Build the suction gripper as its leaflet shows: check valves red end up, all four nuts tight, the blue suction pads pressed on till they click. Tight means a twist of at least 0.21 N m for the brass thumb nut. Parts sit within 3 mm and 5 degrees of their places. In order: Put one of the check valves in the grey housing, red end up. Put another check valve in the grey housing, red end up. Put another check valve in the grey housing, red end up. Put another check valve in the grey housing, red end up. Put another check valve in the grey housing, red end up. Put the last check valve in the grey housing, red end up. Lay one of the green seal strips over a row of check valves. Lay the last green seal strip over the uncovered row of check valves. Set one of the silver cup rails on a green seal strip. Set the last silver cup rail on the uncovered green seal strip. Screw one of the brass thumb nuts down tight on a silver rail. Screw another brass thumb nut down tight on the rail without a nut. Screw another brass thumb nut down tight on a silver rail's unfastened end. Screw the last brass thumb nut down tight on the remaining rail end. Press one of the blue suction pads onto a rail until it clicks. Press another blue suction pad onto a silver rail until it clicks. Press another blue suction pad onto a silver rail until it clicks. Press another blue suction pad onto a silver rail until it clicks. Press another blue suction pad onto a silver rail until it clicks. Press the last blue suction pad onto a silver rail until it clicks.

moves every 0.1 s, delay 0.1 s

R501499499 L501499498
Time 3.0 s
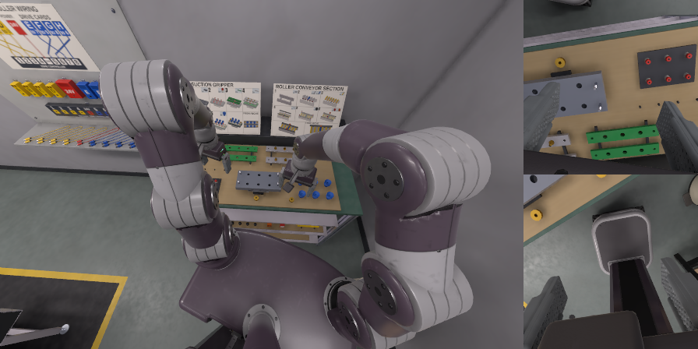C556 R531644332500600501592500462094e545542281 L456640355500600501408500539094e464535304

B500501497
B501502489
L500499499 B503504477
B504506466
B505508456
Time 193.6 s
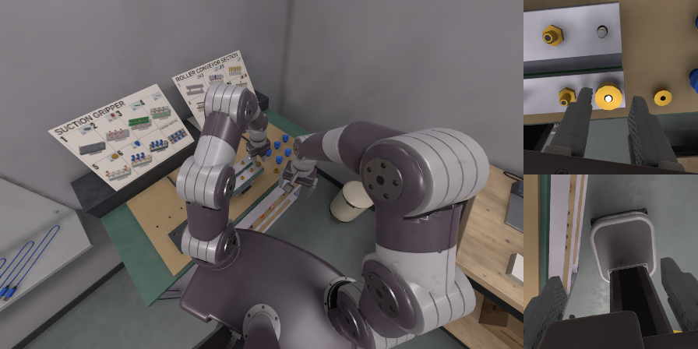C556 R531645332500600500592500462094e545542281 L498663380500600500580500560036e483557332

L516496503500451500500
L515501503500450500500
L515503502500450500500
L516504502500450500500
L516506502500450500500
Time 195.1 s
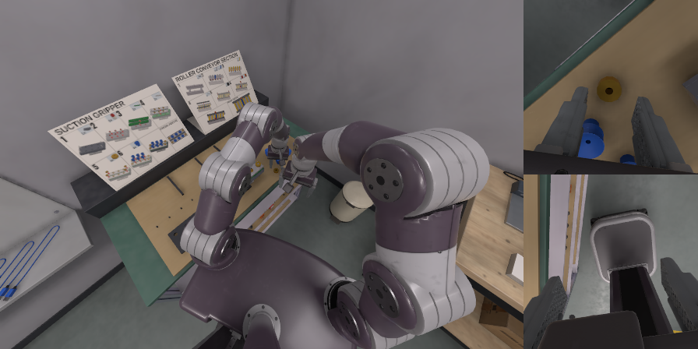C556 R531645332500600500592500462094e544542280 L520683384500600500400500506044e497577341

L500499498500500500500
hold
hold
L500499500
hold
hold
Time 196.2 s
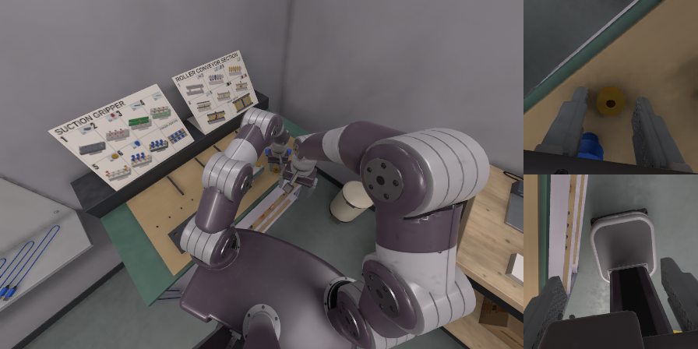C556 R531645332500600500592500462094e544542280 L520690385500600500400500506044e499582343

hold
hold
L500499499501500500460
L500499499501500500460
L500499499500500500473
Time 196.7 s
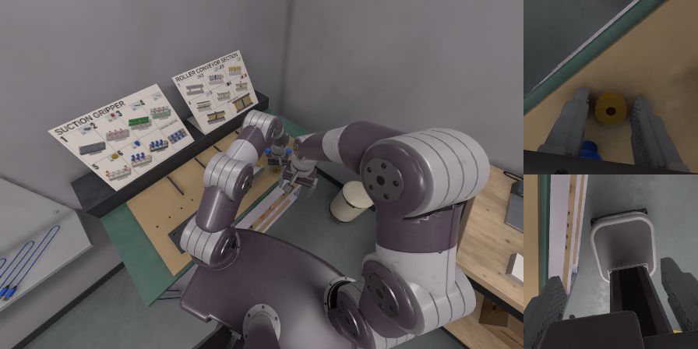C556 R531645332500600500592500462094e544542281 L520692385500600500400500506027e499582343

hold
hold
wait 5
L500489499
L499478499
L498467499500497500500
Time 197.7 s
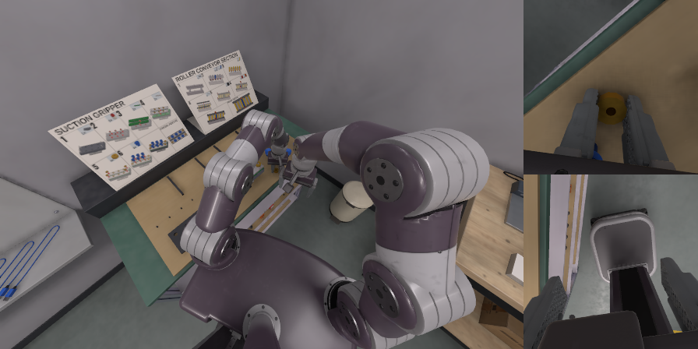C556 R531645332500600500592500462094e544542280 L520689385500600500400500506027e498579342

L497459499500491500500
L491456500499479500500
L485458501499466500500
L482467502500458500500
L480476502500454501500
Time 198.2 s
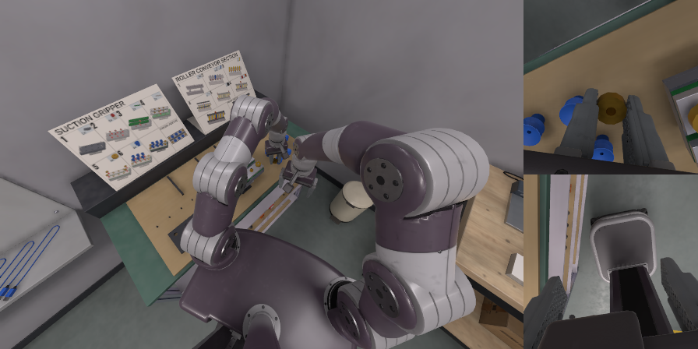C556 R531645332500600500592500462094e544542281 L515668385501600501406501467027e491565336

L479482503499453501500
L480486503500453500500
L480490502500452500500
L480493502500452501500
L480494502500453501500
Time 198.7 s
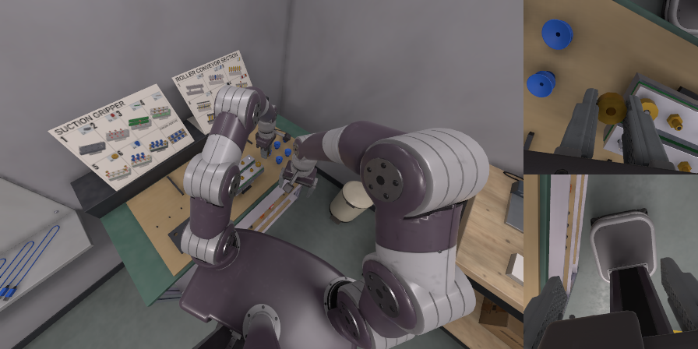C556 R531645332500600500592500462094e544542281 L504660387501600500468500405027e485560335

L480496502500453501500
L480498502500453500500
L480500502500453500500
L480502502500453501500
L480505502500454501500
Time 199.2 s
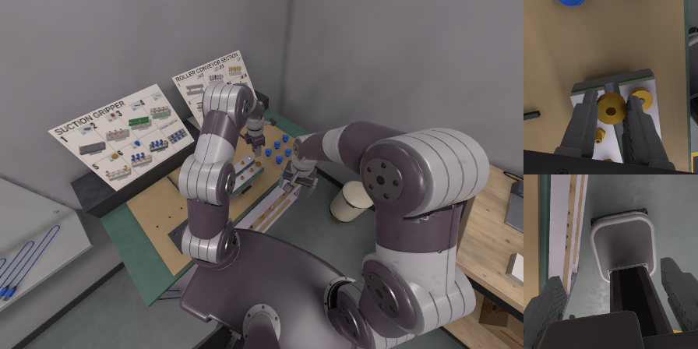C556 R531645332500600500592500462094e544542281 L493660389501600500555499416027e479560336

L483509501500459501500
L486511501500467501500
L493507500501481501500
L498501499
hold
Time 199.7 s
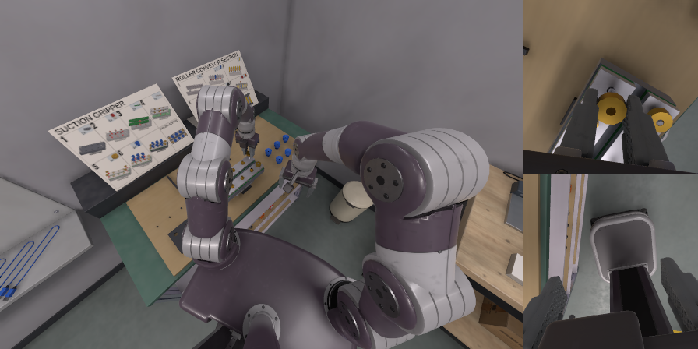C556 R531645332500600500592500462094e545542280 L485664390500600500592500460027e476562338

hold
hold
hold
L501502499
L502505498
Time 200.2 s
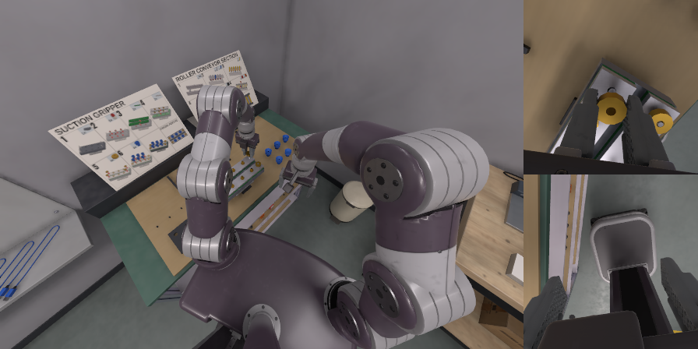C556 R531645332500600500592500462094e545542281 L485665390500600500592500460027e476562338

L501506498
L500506499
L500509499
L501510499500500500500
L501506499
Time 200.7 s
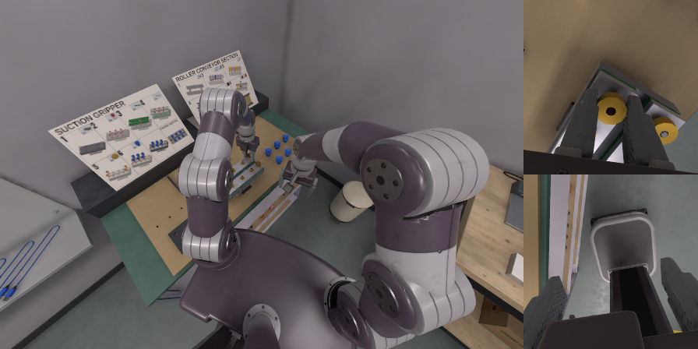C556 R531645332500600500592500462094e544542281 L486670390500600500592500460027e477565340

L500501499
hold
hold
L500501499500523500500
L500501500500546499500
L500501500500554499500
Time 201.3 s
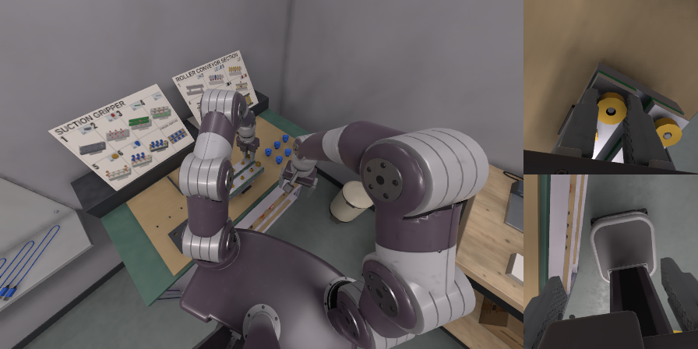C556 R531645332500600501592500462094e544542281 L485670390500600500580500439027e477565340

L500501500500555499500
L500501500500555499500
L500501500500555499500
L501500500500555499500
L501500500500555499500
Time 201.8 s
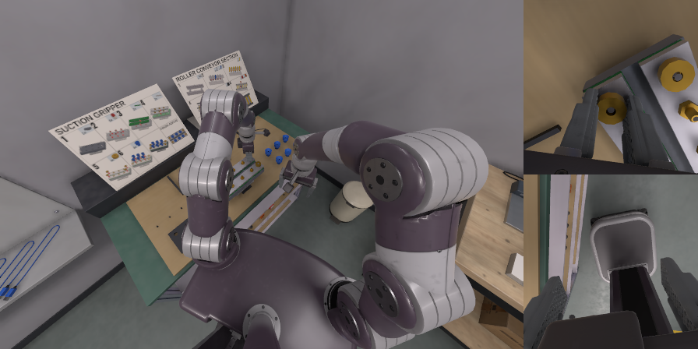C556 R531645332500600501592500462094e544542281 L485670391500600500489500401027e477565341

L501500499500555499500
L501500499500554500500
L501500499500555500500
L501500499500555499500
L501500499500555499500
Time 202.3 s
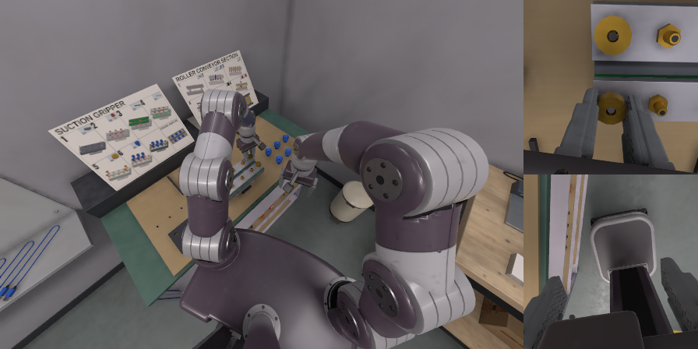C556 R531645332500600500592500462094e545542281 L486670391500600500409500459027e477565340

L501500499500555499500
L501500499500555499500
L501500499500555499500
L501500499500555499500
L501500499500555499500
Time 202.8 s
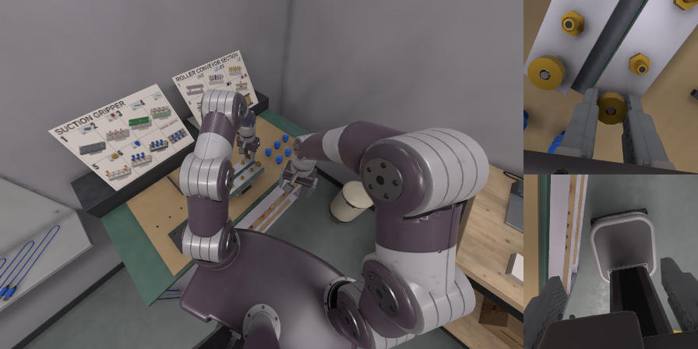C556 R531645332500600501592500462094e544542281 L486670391500600500419500558026e477565340

L500500499500555499500
L500500499500555499500
L500500499500554499500
L500500499500554500500
L500500499500555500500
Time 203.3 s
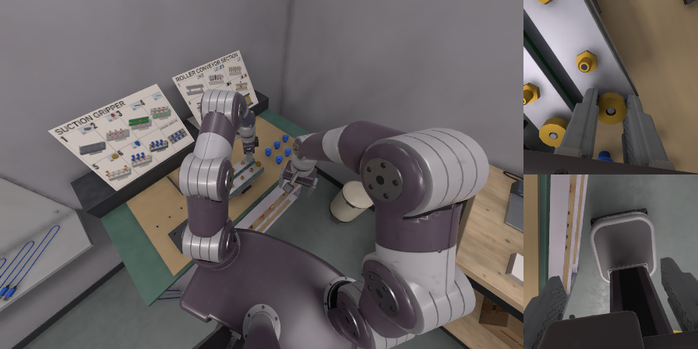C556 R531645332500600501592500462094e544542281 L486670391500600500508500600026e477565340

L500500499500555500500
L500500499500555500500
L500500499500555499500
L500500499500555499500
L500500499500551499500
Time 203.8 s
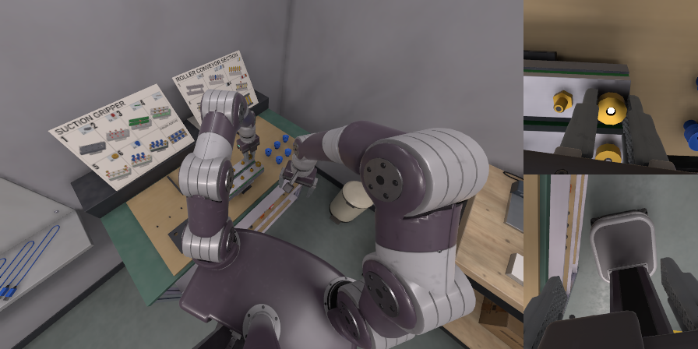C556 R531645332500600500592500462094e544542281 L486670390500600500590500543026e477565340

L500499499501532499500
hold
L500499499500502500500
hold
hold
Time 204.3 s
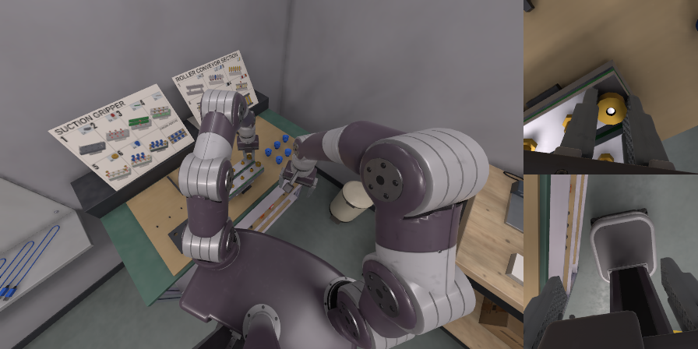C556 R531645332500600500592500462094e544542281 L486670390500600500600500506026e477565340

L500500499500500500510
hold
hold
hold
L501498499500496500500
